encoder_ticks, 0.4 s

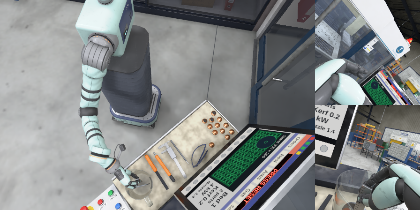R joints -13 32 61 105 71 -76 41, 267 -679 136, 57 6 -82, 50 -82 29, 0, tips 14 35 104, 19 48 106, 2 46 105. L joints 2 130 23 140 -36 -18 -82, 333 86 498, 6 -100 8, -99 -5 14, 81, tips 13 10 103, 18 -89 104, 3 -89 105. Torso joints 442. Camera 357 -670 1111, -7 33 -94, 98 21 0
1895,2415,2747,3246,2851,1179,2509,0,14,35,104,19,48,106,2,46,105,2066,3531,2312,3635,1639,1849,1116,81,13,10,103,18,-89,104,3,-89,105,442

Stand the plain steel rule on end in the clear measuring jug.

1895,2416,2747,3247,2851,1178,2510,6,12,31,105,18,51,106,2,49,105,2067,3531,2312,3636,1639,1849,1116,81,13,10,103,18,-89,104,3,-89,105,442
